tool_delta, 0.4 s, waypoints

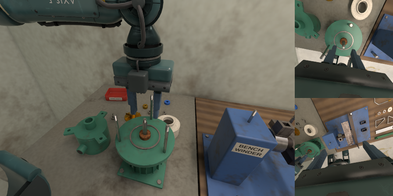R 329 37 206, 0 100 0, 93 0 -36, 110. L -6 200 238, 1 100 0, 96 -1 -27, 44. Base. Head 21 34. Camera 419, 0 57 82, 100 0 0

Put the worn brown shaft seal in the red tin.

R500500500 L500499579500500500500 B500500500
